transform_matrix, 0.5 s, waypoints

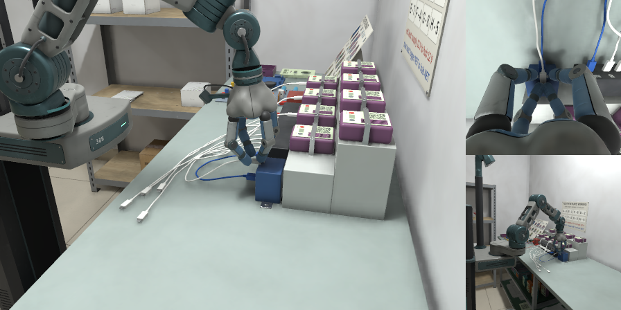R 570 -22 897, 14 1 -99, 67 73 10, 19, tips 0 -28 158, 28 0 158, 0 9 157, -10 0 157. Base. Camera 743 -795 1276, -26 86 -44, 96 28 -1
matrix: -0.726 0.674 0.138 0.570 0.681 0.732 0.008 -0.022 -0.096 0.100 -0.990 0.897; gripper: 0.019; thumb: 0.000 -0.028 0.158; index: 0.028 0.000 0.158; middle: 0.000 0.009 0.157; ring: -0.010 0.000 0.157
base: 0.000 0.000 0.000

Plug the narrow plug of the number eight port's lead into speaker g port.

matrix: -0.694 0.640 0.331 0.569 0.682 0.731 0.016 -0.022 -0.232 0.237 -0.943 0.894; gripper: 0.004; index: 0.028 0.000 0.157; middle: 0.000 -0.003 0.150; ring: 0.002 0.000 0.150
